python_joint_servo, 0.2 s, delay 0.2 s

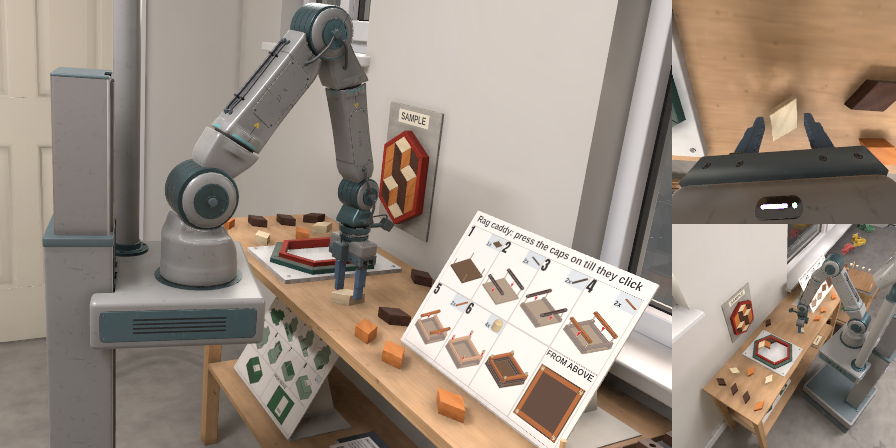R joints -13 30 5 134 -8 16 3, 401 111 32, 0 1 -100, 38 -93 -1, 56. Torso joints 482. Base. Camera -51 -1260 585, 28 92 -27, 96 -26 9
arm.servo_j([-0.228, 0.531, 0.093, 2.330, -0.140, 0.282, 0.057])
arm.gripper.move(0.056)
torso.move(0.482)
base.move(0.000, 0.000, 0.000)

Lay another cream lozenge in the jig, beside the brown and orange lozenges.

arm.servo_j([-0.224, 0.511, 0.098, 2.331, -0.135, 0.302, 0.056])
arm.gripper.move(0.029)
